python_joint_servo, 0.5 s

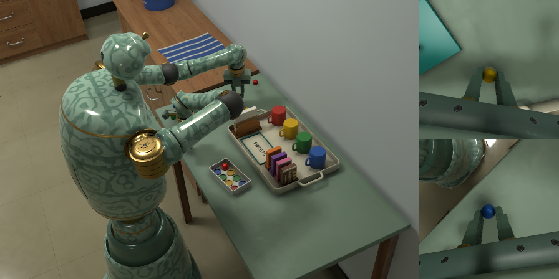R joints 104 -10 -115 104 -113 75 -56, 308 93 841, 1 1 -100, 52 85 1, 23. L joints 66 22 -40 64 91 -129 -54, 612 256 854, 0 0 -100, 84 -54 0, 23. Torso joints 285. Base. Camera -92 -1236 2110, 25 69 -67, 90 -42 -10
right.servo_j([1.820, -0.180, -2.001, 1.809, -1.975, 1.309, -0.977])
right.gripper.move(0.023)
left.servo_j([1.148, 0.385, -0.691, 1.111, 1.596, -2.253, -0.945])
left.gripper.move(0.023)
torso.move(0.285)
base.move(0.000, 0.000, 0.000)

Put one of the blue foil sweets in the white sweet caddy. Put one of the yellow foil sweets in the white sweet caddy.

right.servo_j([1.948, 0.252, -2.118, 2.214, -2.058, 1.231, -1.013])
right.gripper.move(0.021)
left.servo_j([1.299, 0.435, -0.964, 1.487, 2.068, -2.468, -0.573])
left.gripper.move(0.021)
